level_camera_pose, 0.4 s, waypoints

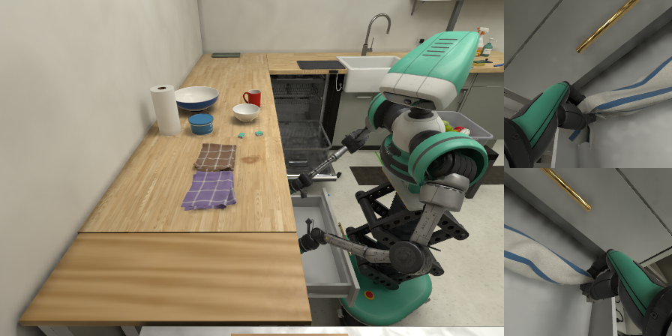R 126 1003 1076, -20 98 0, -98 -20 0, 0, tips 16 36 125, 18 52 125, 6 51 127, -13 47 122, -27 49 109. L 118 1002 734, -21 98 0, 98 21 0, 0, tips 16 -37 125, 22 -53 126, 4 -52 127, -13 -47 121, -28 -49 109. Base. Camera 1557, -1 57 82, 100 1 0
R531751519480598500402480500000t500500500i500500500m500500500r500500500l500500500 L530750433479598500598521500000t500500500i500500500m500500500r500500500l500500500 B500500500

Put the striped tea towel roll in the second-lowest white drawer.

R531752519481598499402481500000t503529487i501485493m499489494 L529752433480598501598520500000t502469486i497517493m500510495
